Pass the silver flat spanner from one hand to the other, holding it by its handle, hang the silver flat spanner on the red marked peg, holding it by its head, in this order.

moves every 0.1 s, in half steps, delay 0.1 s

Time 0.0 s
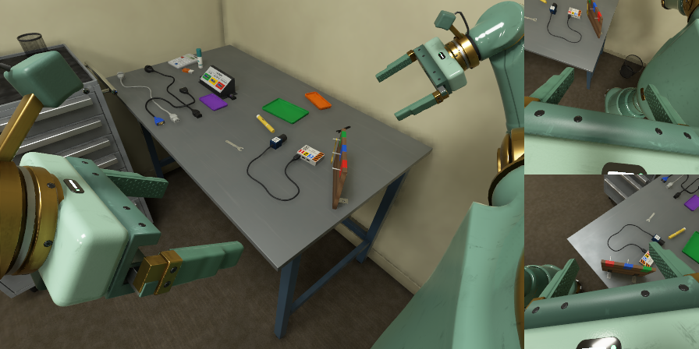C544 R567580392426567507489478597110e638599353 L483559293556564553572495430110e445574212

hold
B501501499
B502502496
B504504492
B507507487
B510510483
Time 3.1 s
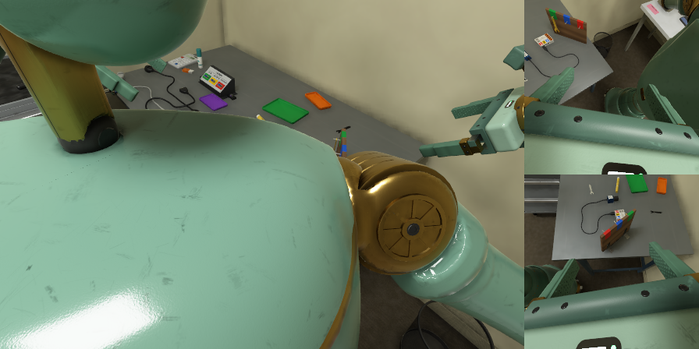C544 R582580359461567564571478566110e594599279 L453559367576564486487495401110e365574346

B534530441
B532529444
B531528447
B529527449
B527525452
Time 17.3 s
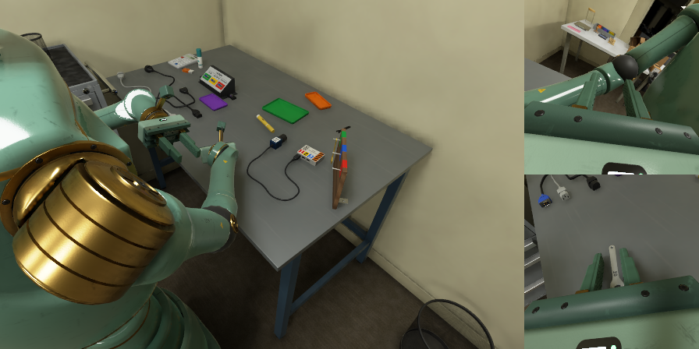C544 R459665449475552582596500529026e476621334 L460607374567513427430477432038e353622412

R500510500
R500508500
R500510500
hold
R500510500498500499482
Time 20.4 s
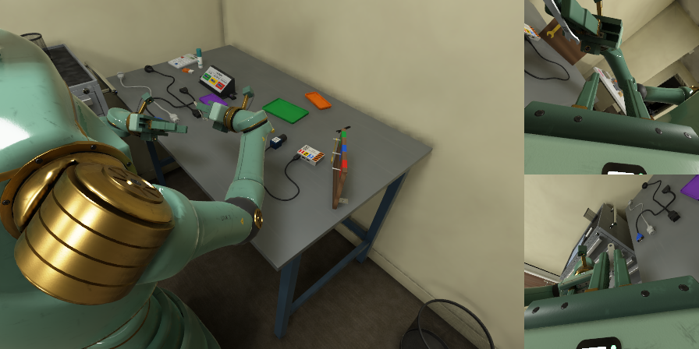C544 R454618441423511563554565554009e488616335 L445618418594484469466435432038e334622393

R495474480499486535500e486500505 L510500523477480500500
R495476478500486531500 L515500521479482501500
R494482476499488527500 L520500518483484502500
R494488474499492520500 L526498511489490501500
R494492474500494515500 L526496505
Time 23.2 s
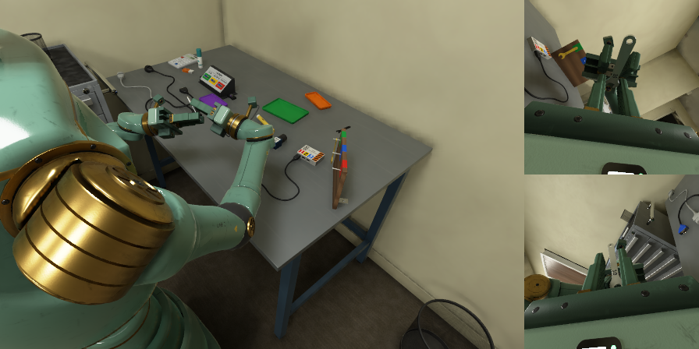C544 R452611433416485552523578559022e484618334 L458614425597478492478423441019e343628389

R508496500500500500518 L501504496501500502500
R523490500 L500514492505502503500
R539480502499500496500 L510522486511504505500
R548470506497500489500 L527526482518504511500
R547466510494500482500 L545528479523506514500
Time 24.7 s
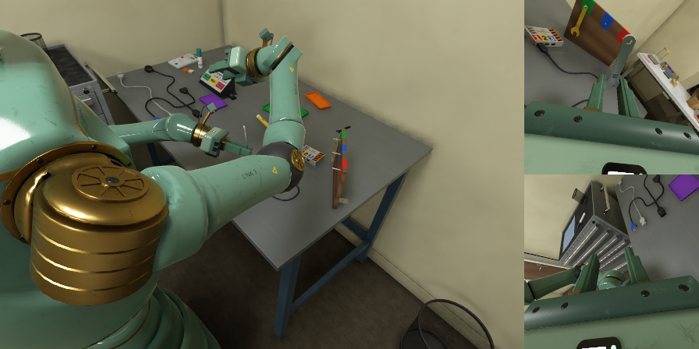C544 R470591442425543550565560547040e506590345 L496634410595523478488463408019e368626412

R506458518497502489500 L586532473530506518500
R501470513499500496500 L585532475530506520500
L585532475532506521500
L587532475530506518500
L590532474528506518500
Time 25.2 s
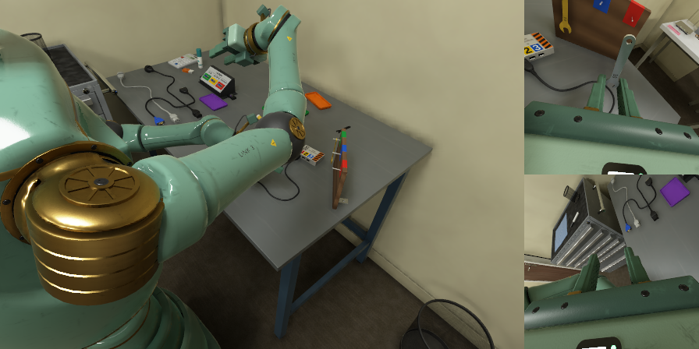C544 R471583446428550549569556545040e506578350 L518642403588544481486487402019e394625412

L587528477523506514500
L578524479516504510500
L562520483509502504500
L547514487
L529508493
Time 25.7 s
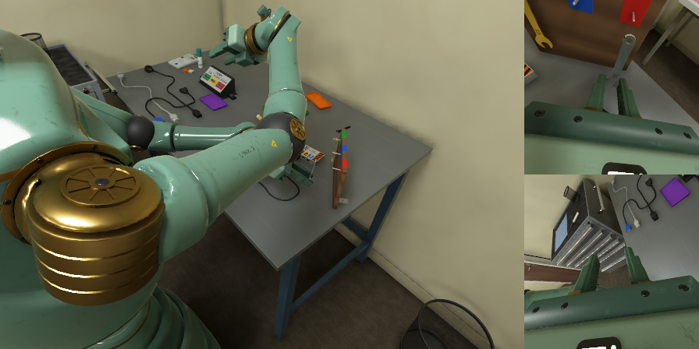C544 R471583446428549549569556545040e506578350 L538649398583554485483500402019e418616406

L513502497500498500500
hold
L499498498
hold
hold
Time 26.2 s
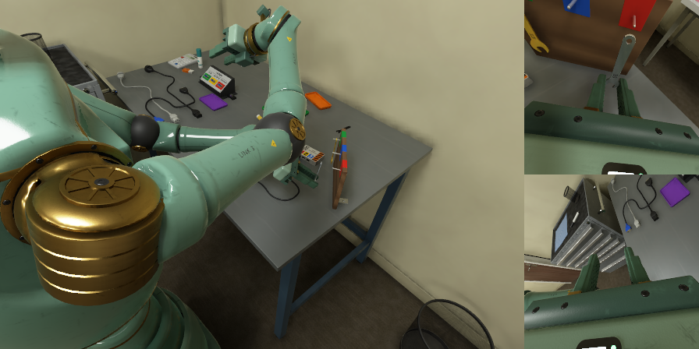C544 R471583446428549549569556545040e506578350 L541650398583554486484500401019e422615404

L510502494
L521504491
L526504488
L524504488
L519502491
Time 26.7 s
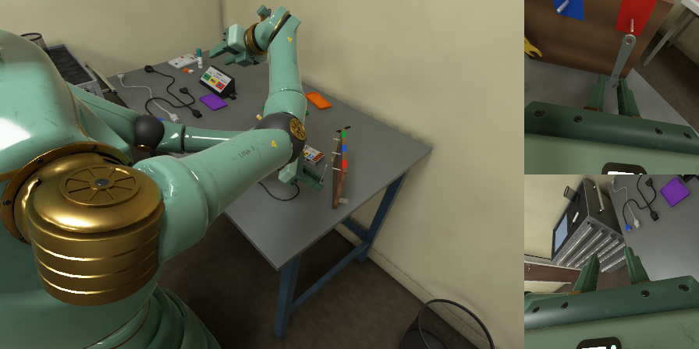C544 R471583445428549549569556545040e506578350 L545651396583554486483500401019e426612401

L512502495
hold
hold
L500500500
hold
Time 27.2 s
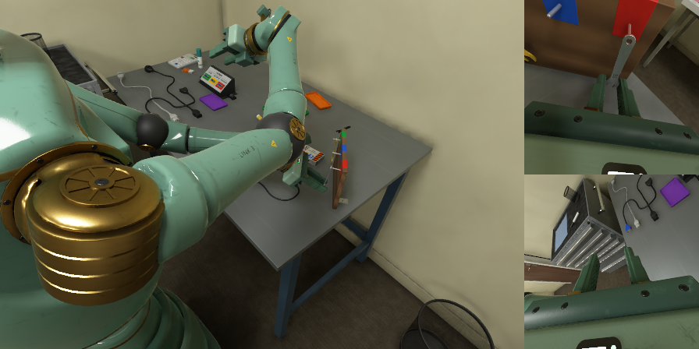C544 R471583446428549549569556545040e506578350 L547651395583554486483500401019e430610399

hold
hold
hold
L499496498
hold
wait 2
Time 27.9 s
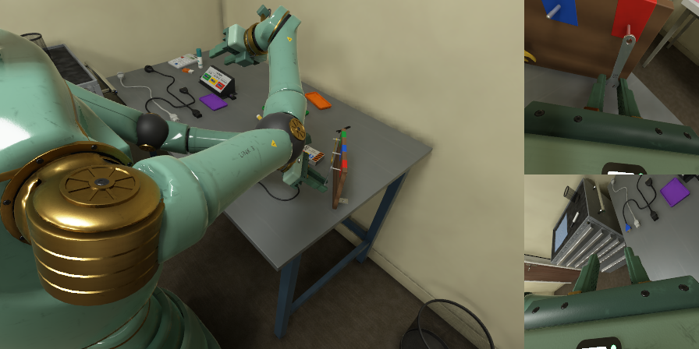C544 R471583446428549549569556545040e506578350 L547651395583554486484500401019e430610399

hold
L500500500
L500502500
L502500501
L504500499
L507498498
L507500498
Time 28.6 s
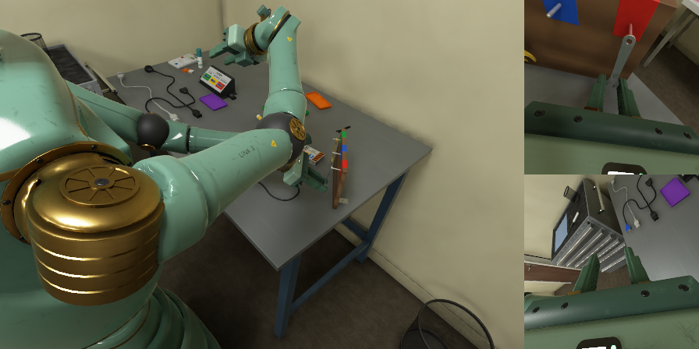C544 R471583446428549549569556545040e506578350 L548652395583554486484500401019e430610399

L507500498
L509500498
L511500497
L509500496
L507500498
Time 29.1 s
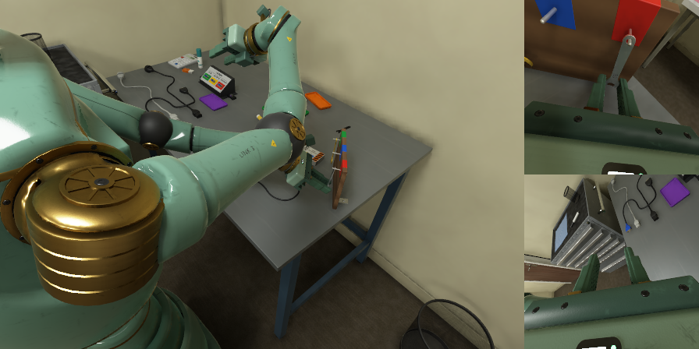C544 R471583446428549549569556545040e506578350 L550652395583554486483500401019e433607397

L504500499
hold
hold
hold
L498500499500500500518
hold
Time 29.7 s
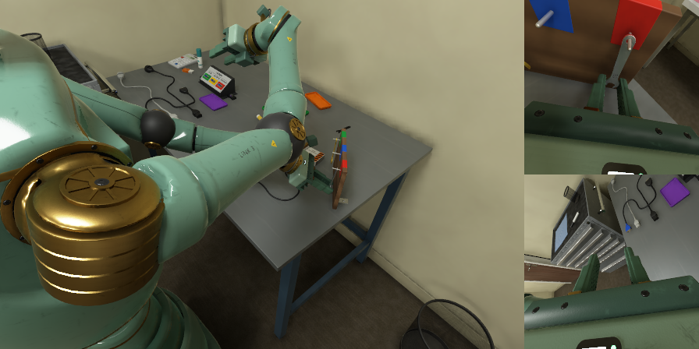C544 R471583446428549549569556545040e506578350 L551652394583554486484500401019e435606396

hold
hold
L491494502500500500518
L479484503
L464470505
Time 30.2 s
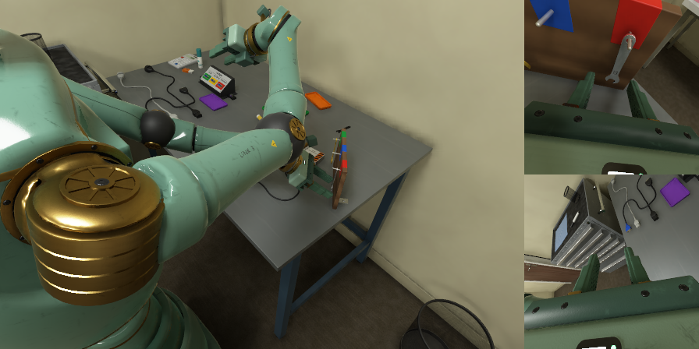C544 R471583445428549549569556545040e506578350 L551652394583554486484500401055e434606396

L448454509
L440444509
L442438510
L450442508
L464454505
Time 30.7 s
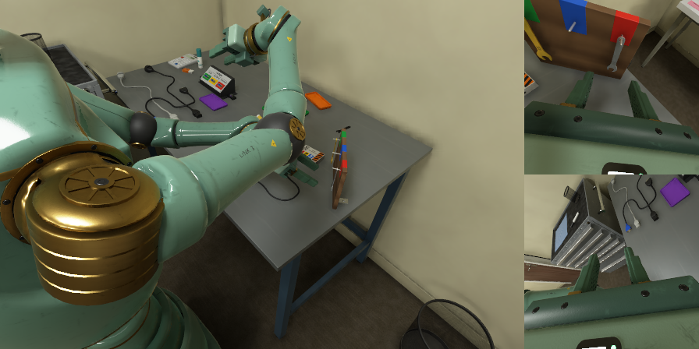C544 R471583446428549549569556545040e506578350 L538641397583554487484500401055e419614408

L477470502
hold
hold
hold
hold
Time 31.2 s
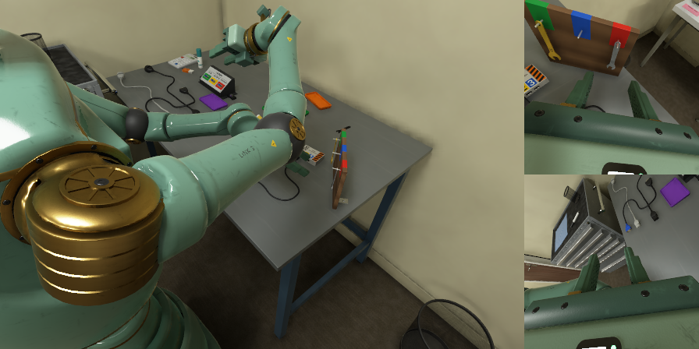C544 R471583446428549549569556545040e506578350 L532634398583554486484500401055e415615412

hold
hold
hold
hold
hold
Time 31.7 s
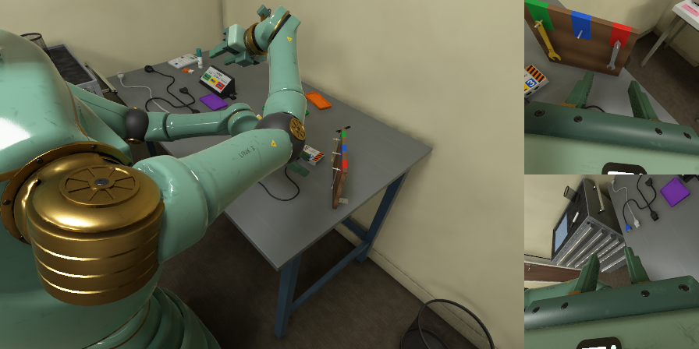C544 R471583446428549549569556545040e506578350 L533634398583554486483500401055e415615412

hold
hold
hold
hold
hold
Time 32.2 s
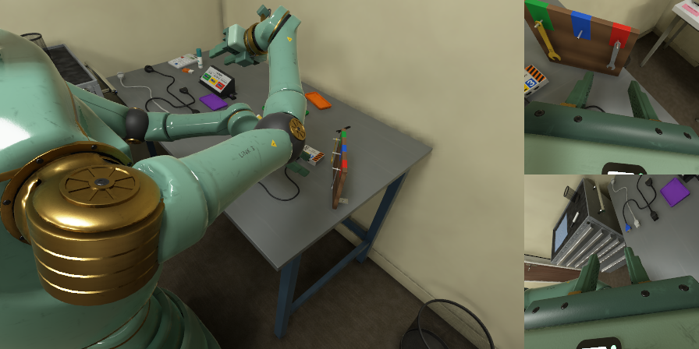C544 R471583446428549549569556545040e506578350 L533634398583554486483500401055e415615412

done
